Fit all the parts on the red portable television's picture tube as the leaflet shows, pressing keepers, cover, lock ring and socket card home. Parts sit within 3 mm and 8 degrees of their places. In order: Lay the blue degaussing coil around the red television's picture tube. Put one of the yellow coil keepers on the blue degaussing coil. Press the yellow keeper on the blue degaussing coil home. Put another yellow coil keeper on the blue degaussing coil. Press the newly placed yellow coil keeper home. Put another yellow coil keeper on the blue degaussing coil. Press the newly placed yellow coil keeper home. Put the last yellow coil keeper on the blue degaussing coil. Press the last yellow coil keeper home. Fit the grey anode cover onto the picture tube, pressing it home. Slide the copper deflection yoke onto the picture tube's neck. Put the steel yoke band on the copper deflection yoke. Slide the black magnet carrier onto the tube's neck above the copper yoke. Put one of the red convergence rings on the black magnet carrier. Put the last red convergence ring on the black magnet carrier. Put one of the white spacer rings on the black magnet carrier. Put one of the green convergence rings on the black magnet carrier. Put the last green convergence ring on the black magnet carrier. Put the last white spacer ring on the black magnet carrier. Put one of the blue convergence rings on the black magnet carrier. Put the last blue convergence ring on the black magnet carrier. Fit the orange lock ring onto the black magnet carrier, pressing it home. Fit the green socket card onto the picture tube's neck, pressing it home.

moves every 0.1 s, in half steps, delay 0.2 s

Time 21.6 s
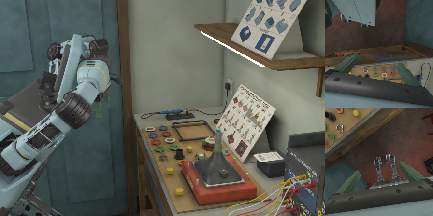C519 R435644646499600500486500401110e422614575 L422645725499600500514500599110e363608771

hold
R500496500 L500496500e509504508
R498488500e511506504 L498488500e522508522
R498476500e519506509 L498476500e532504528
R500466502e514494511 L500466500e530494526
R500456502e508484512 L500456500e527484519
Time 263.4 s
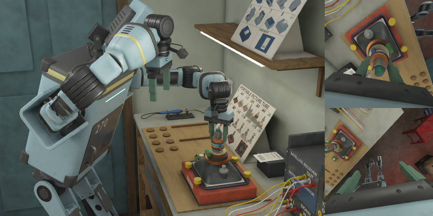C519 R494598563499600500466500406110e444577516 L553673641500600502416499553048e530626712

hold
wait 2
L506492511
L514482523
L521470537
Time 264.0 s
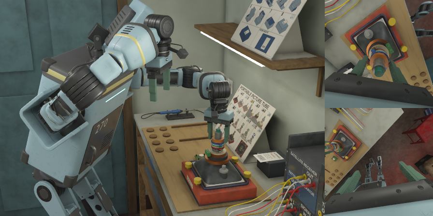C519 R494598563499600501466500406110e444577516 L553673641500600502416499554061e530626712

L522466545
L511478547
L495498546500496500500
L484520554500486500500
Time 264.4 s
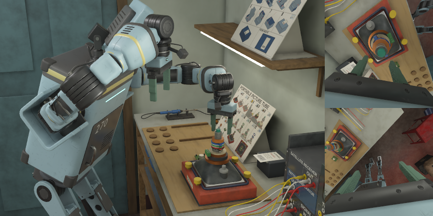C519 R494598563499600501466500406110e444577516 L557667649500600501415499553061e529623718

L480542561500474500500
L477558565500468500500
L477564565500466500477e465518565
L478568563500466500500e464514560
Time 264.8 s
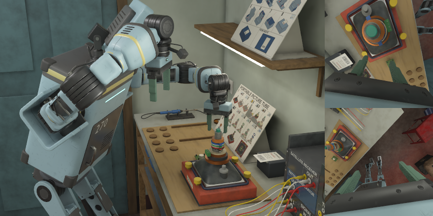C519 R494598563499600501466500406110e444577516 L554673662500600501409499541061e525625729

L478568561500466500500
L478570561500466500500
L478570561500466500500
L478570563500466500500
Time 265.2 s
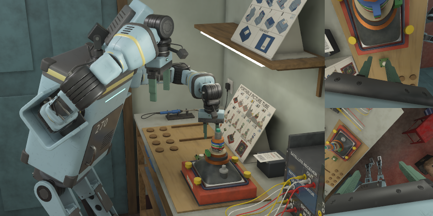C519 R494598563499600501466500406110e443577516 L549688676500600502401500516038e517629743

L478566561500466500500
L481558557498468500500
L482550550498474500500
L487538536500484500500
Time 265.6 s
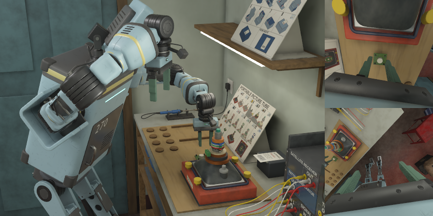C519 R494598563499600501466500406110e443577516 L544703689500600502401500490038e508633753

L494526521
L498514510500498500500
hold
hold
